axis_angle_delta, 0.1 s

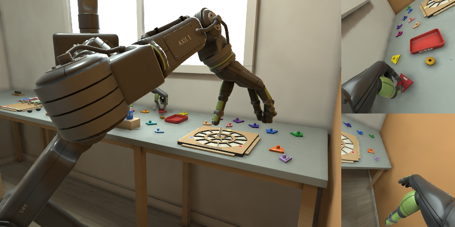R 351 -347 223, 1 0 -100, 100 -1 1, 96, tips 15 -12 123, 21 106 124, 4 106 125, -13 107 122, -28 104 102. L 387 643 37, 0 -1 -100, -94 33 0, 0, tips 15 -36 124, 16 -58 125, 6 -44 71, -10 -40 62, -21 -39 56. Base. Camera 51 -859 372, 25 94 -23, 97 -25 0

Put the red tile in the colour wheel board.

right position: 0.0 0.0 0.0; rotation: 0.77 -0.64 0.02 0.1; thumb: 0.0 0.0 0.0
left position: 2.8 -2.4 4.4; thumb: 0.1 -1.0 -0.3; index: 0.1 0.8 -0.3; middle: 0.0 0.0 -0.3; ring: 0.0 0.0 -0.3; little: 0.0 0.0 -0.2
